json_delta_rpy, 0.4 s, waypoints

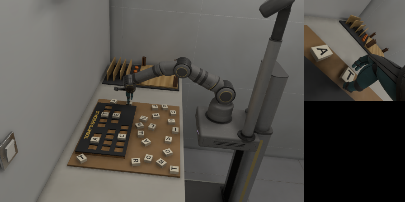R 586 -155 43, 0 0 -100, -3 -100 0, 47, tips 12 9 105, 18 69 105, 3 69 105. Base. Camera 394 1312 939, 3 -86 -52, -100 -7 6

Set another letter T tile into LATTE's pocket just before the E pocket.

{"arm": {"position": {"x": -0.9, "y": -0.3, "z": -11.4}, "grip": 0.60, "thumb": {"thumb_x": -0.2, "thumb_y": 0.1, "thumb_z": 0.0}, "index": {"index_x": -0.1, "index_y": -0.1, "index_z": 0.0}, "middle": {"middle_x": 0.0, "middle_y": 0.1, "middle_z": 0.0}}, "base": {"forward": 0.0, "left": -0.9, "turn_left": 0.0}}
